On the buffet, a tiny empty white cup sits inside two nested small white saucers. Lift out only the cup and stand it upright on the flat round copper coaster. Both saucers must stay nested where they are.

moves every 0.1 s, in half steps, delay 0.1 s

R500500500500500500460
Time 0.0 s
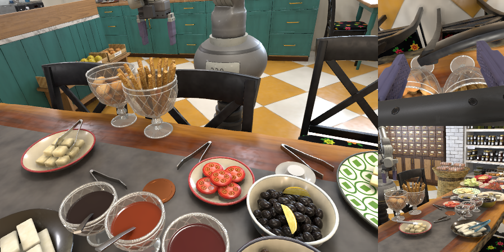C533 R471550461500600500594500465094e517432500

R506498494499500502460
R513494484496500502460
R529488466492502502500
R545482446488502504472
R563476424481504507500
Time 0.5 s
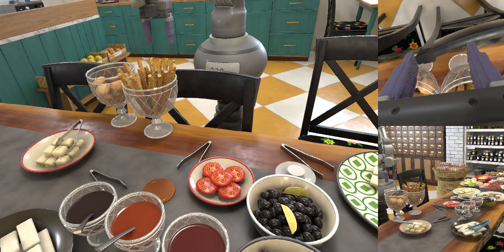C533 R474549458499600497594500465051e519431501

R578470405477502509500
R587466395475504510500
R591468389473504509500
R592476388472504510500
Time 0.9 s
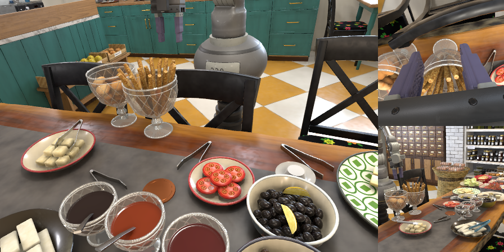C533 R486544443494599486593501463052e527429502

R591488389472504510500
R591506389472504510500
R591522389472504510500
R587536395475504510500
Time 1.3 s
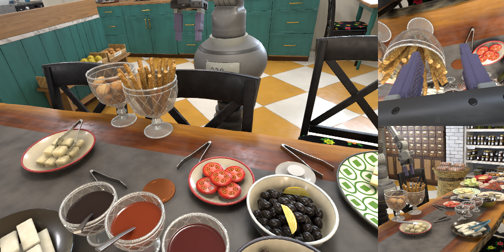C533 R498542428488596473592501461052e530429501

R584542400475502510500
R580544406476502508500
R578544410477502509500
R575542410477502509500
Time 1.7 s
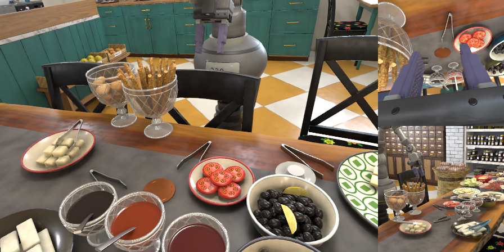C533 R512548411482590461591500459052e535432489

R577544407478504512500
R580544402475504513500
R582548398474504514500
R582554396474502514500
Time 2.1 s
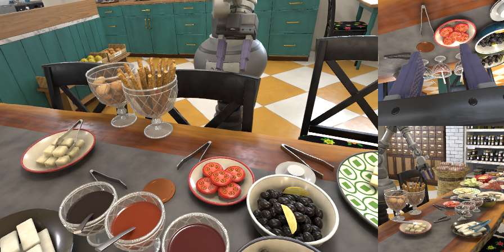C533 R524556396477584451590500457052e557440474

R579562401474502514500
R575570406475502513500
R572574411478504512500
R570578414478504512500
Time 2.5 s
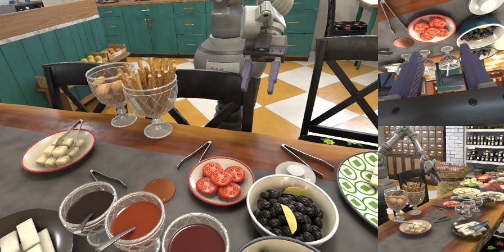C533 R538566380471575441590500455052e583459465

R568580413478502512500
R569582416478502512500
R564578420479502510500
R558572428482502510500
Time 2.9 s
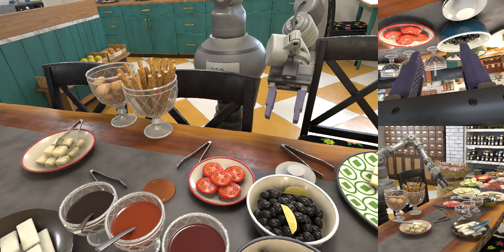C533 R550580365465565433588500453052e604490460

R547558442486500507500
R533540460488500507500
R518524476
R508510488
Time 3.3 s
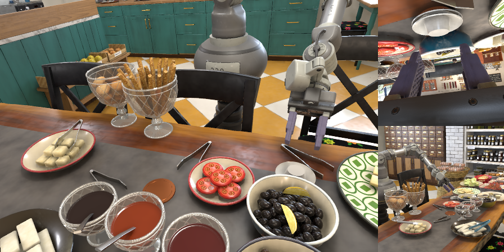C533 R558589355462558428588500453052e609507461

hold
hold
R497502498
R493506493
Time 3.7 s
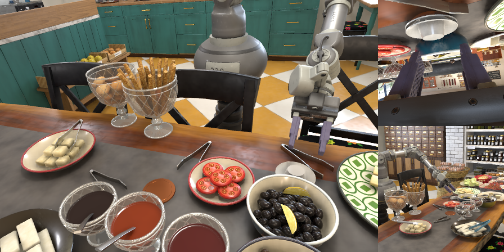C533 R559590355461557428588500453052e609509461

R487514487
R480520483
R475524479
R475526476
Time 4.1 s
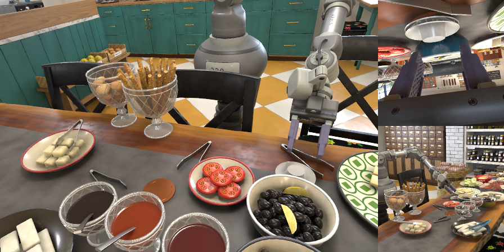C533 R557592353461557428588500453052e608510459

R476524478
R481522481
R486520489
R493516493
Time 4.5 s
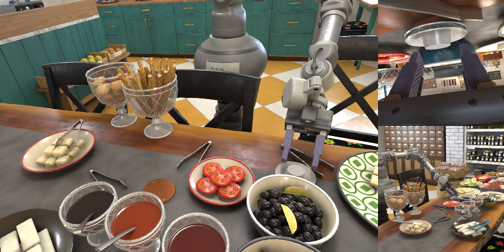C533 R553596349461557428588500453052e605514455

R498512496
hold
R498504499
hold
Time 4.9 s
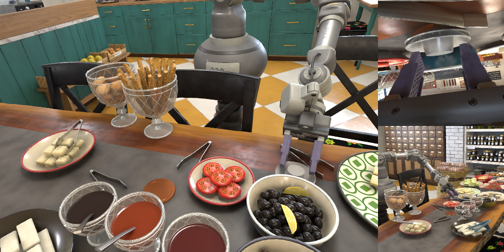C533 R552598348461557428588500453052e604517454

R500500500500500500497
hold
hold
hold
R499500502500500500497
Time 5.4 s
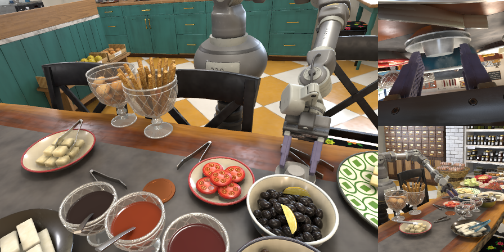C533 R552599348461557428588500453049e604517454

hold
R499500502500500500497
R500498500
R500498500500500500497
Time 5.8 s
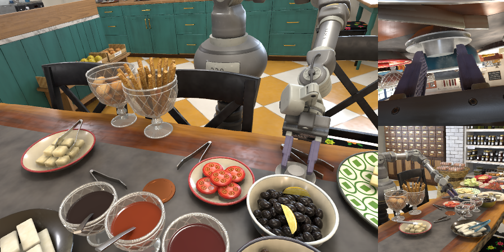C533 R552599348461557428588500453043e604517454

hold
R500500500500500500497
hold
R500500500500500500497
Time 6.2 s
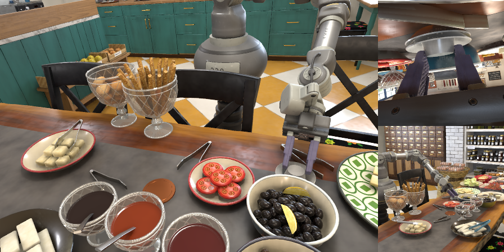C533 R552599348461557428588500453037e604517454

hold
R500498500
R500490500
R500480500
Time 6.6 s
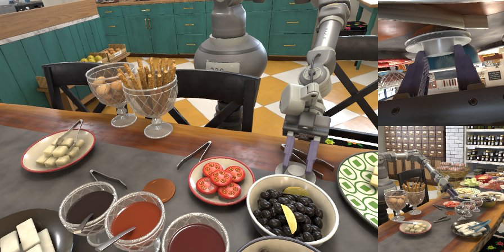C533 R552599348461557428588500453037e604517454

R499462502
R499450502
R500448500
R500458500
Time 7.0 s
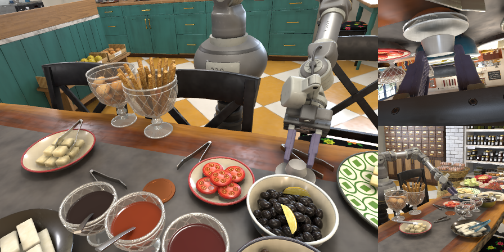C533 R552593348461557428588500453037e604512454

hold
R500488500
hold
hold
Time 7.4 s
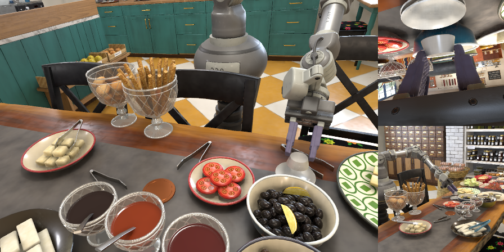C533 R552589348461557428588500453037e603508455

R499496502503498507500
R497494505507494514500
R495492508516488527500
R493488515524482540500
R490486520536474552500
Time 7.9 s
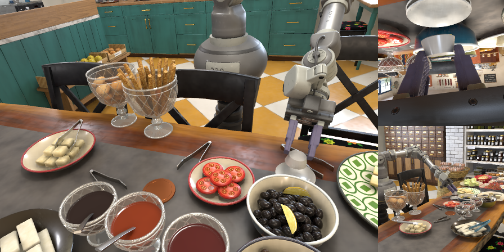C533 R552588349458558430590514458037e604507455

R488486526544470562500
R484488532550466566500e494468501
R482492536554464568500e493468500
R479494539559462567500e486462496
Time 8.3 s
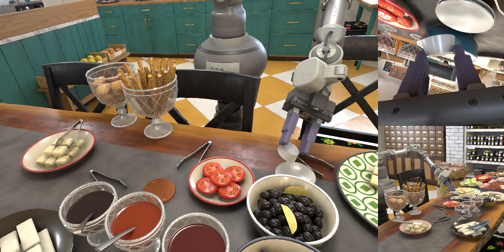C533 R549586354450559437583553483037e604503456

R479496539562462566500e483462494
R478498541566462564500
R478498541568460561500
R478500541572460558500
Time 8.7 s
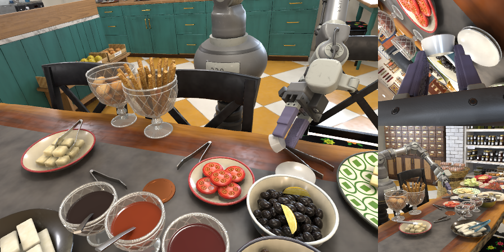C533 R546586360440559446557579523037e601497455

R480500542574460555500
R480498542576460552500
R478500541577460547500
R479502539578460546500
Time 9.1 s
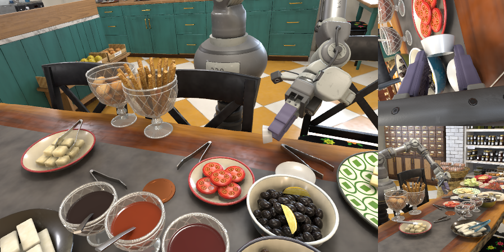C533 R543586366434560455527575561037e596492452

R481510537577462540500
R483520534576462537500
R483532530573464531500
R485546526569468526500
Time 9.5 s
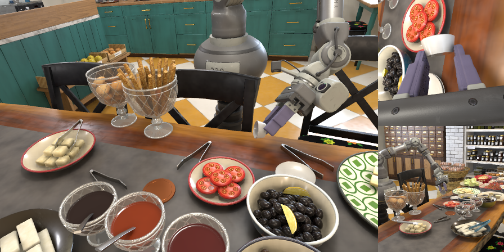C533 R540588373428561467492540591037e587488447

R489556521564470522500
R487556516553476518500
R486554510542480513500
R483544504526488507500
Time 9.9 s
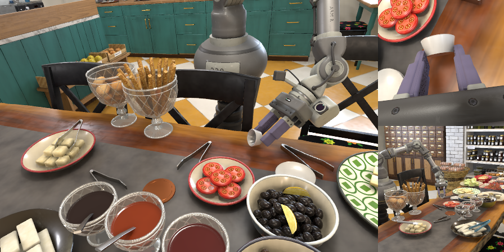C533 R538596375425561475476509597037e583493443

R483538501515492503500
R485526497
R488520500
R492512497
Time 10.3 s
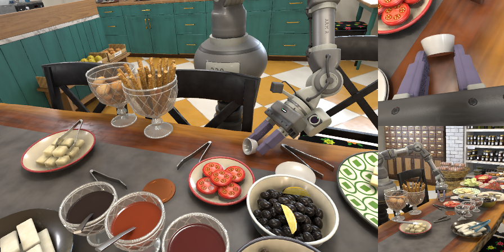C533 R535603375425562477471500596037e580499440

R496508500
hold
R500502500500500500523
hold
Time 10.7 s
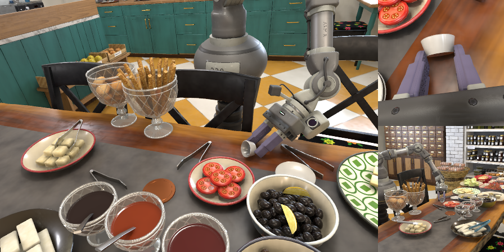C533 R535604375425562477471500596037e580499439

hold
hold
R499500502
hold
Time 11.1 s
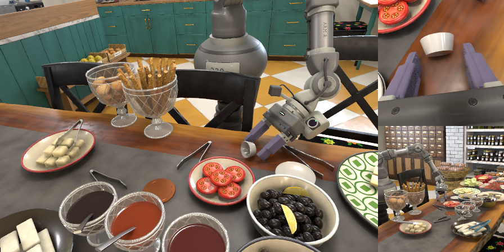C533 R535604375425562477471500596060e580500439

hold
R496498500502500494500
R492498497503500488500
R483496496507500474500
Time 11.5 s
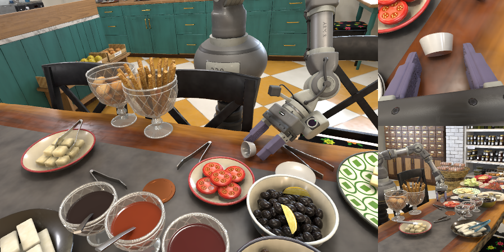C533 R534604375426564478471500596060e579499439

R478496493511500464500
R474494493514500457500
R472494491513500454500
R478494493514500452500
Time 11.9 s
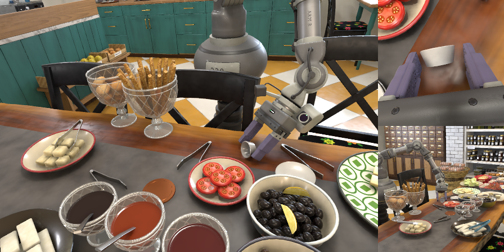C533 R531603374439577482471500596060e569492437

R484494495513500451500
R492498497514502452500
R498498499513502451500
R502500501515500450500
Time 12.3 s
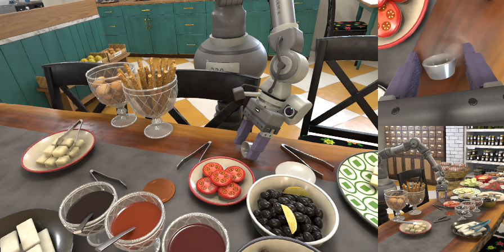C533 R529603374464593490471500596060e545484435

R502500501514500449500
R502502501515500450500
R503502499513500454500
R503500499512500460500
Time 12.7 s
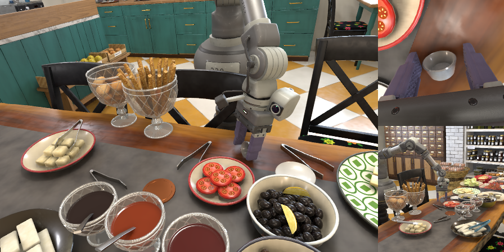C533 R529603374489599497471499596060e525486435

R503500499508500469500
hold
R502500501502500489500
hold
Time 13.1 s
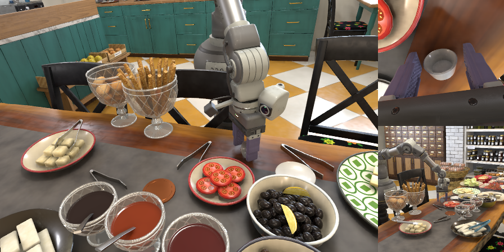C533 R529603373502600501471500596060e516489436

hold
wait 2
R500500500500500500497
hold
hold
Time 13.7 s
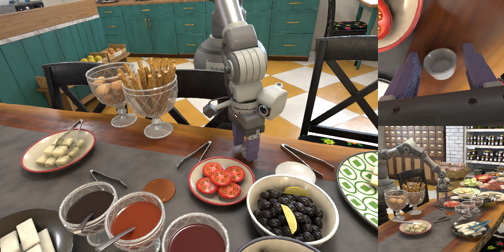C533 R529603374504600501471500596060e516489436

R500498500500500500497
hold
R500498500500500500497
hold
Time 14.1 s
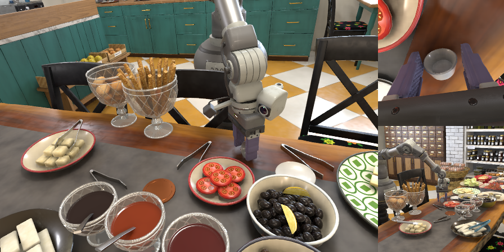C533 R529603373504600501471500596051e516489436

R502500501500500500497
hold
R501500503500500500497
hold
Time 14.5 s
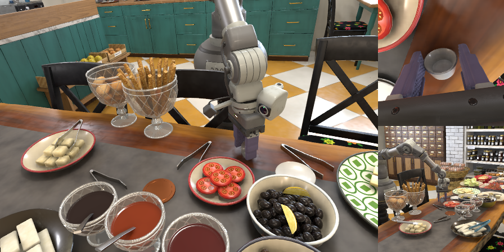C533 R529603374504600501471500596045e516489436

R499498502500500500497
hold
hold
R498494499499500502496
R497488498499500502509
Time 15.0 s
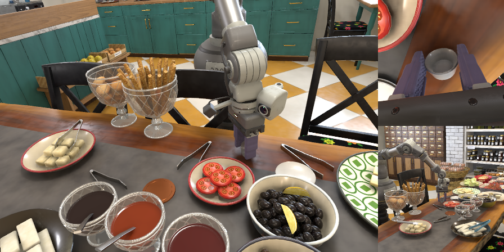C533 R529603374504600501471500596044e516489436

R489472495498498506500
R479456491497498512500
R461442482494496520500
R444434473490494530500
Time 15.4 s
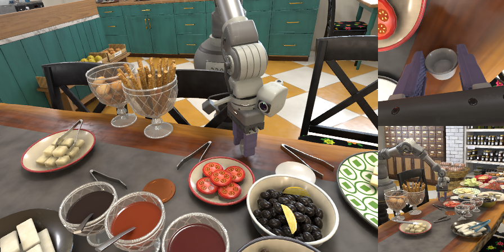C533 R528600373501600500470500596044e516487437

R425440466488492537500
R410452458485490545500
R397468453483490548500
R391482448481490552500
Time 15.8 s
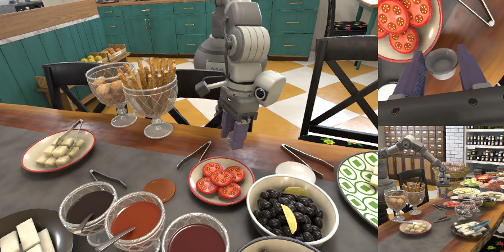C533 R515590367480598493466500594045e523480438

R387492446480490554500
R387498446480490554500
R389504447478488552500
R392512449476488551500
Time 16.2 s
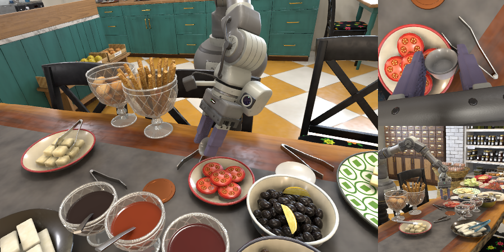C533 R499588360457589483462500592045e528483436

R402522456477488547500
R416532460479490544500
R432534468482490536500
R451530476487492527500
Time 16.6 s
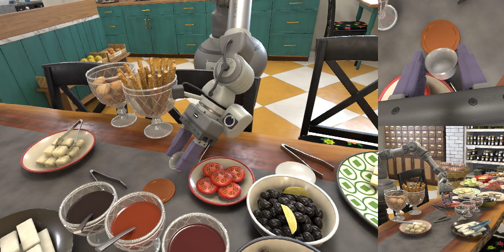C533 R481592351436570469456500590045e538497430

R471520486491494518500
R487512491
hold
hold
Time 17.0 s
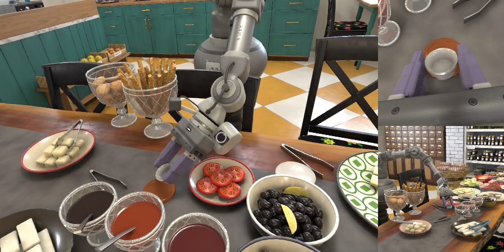C533 R476595349430562464454500589045e541503429

R502500501
hold
R499500502
R492502497
R485506493
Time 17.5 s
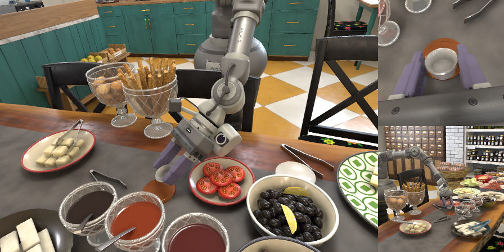C533 R476596349430561463453500588045e541504429

R475512486
R469518482
R469520485
R479520489
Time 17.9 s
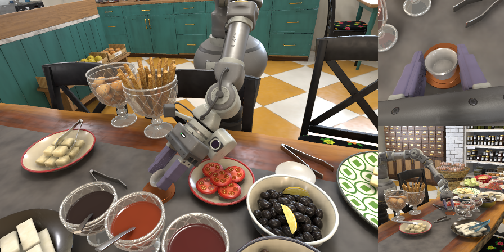C533 R471598346430561464454500589045e536509429

R492516495
R503512499
R506510502
R508510505
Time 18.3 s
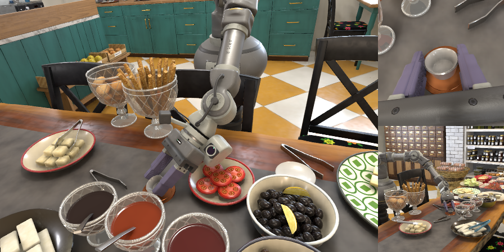C533 R471601345430561463453500588045e535511428

R507508504
R505506503
R503502502
hold
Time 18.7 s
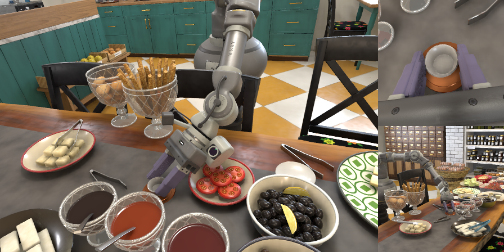C533 R472602346430561463453500588045e536512428

hold
hold
R500502500500500500518
hold
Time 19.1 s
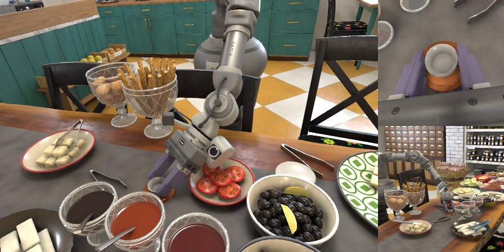C533 R472602346430561463453500589044e536512428

hold
R500500500
hold
hold
R502494501
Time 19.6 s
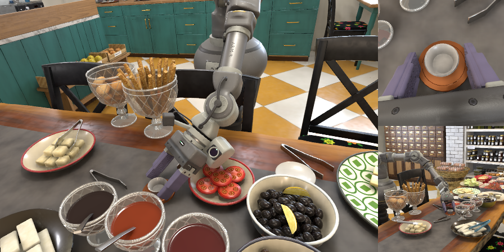C533 R472602346430561463453500588063e536512428

R502490501
R505476503501500498532
R508460505502500497500
R512440508504500491500
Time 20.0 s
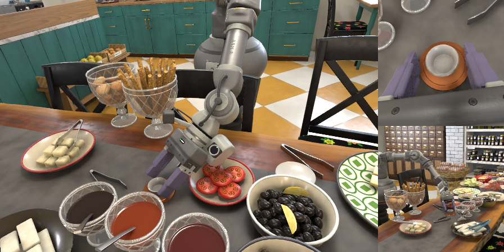C533 R472600346430561463453500588063e536511428

R513422509508500484500
R513412509512502477500
R513406509516502472500
R515414507516500472500
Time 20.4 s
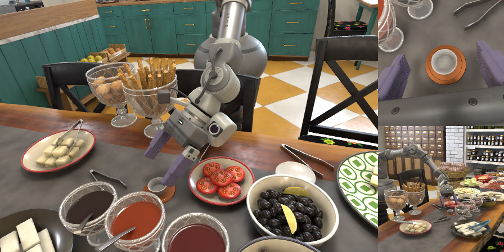C533 R474588348436569466454500589094e533498430

R511430505511500476500
R508454503508500484500
hold
R502490501502500497500
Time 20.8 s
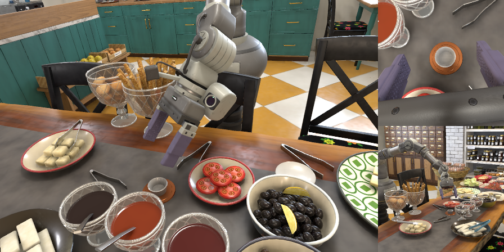C533 R476578348444578471454500589094e524487435

hold
hold
hold
R500500500
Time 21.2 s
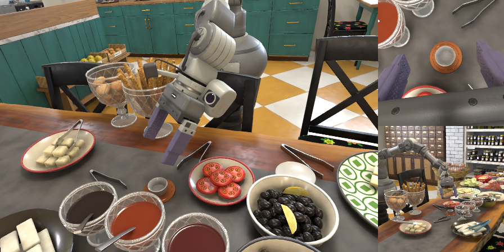C533 R476577348445579471454500589094e523486435

hold
hold
hold
hold
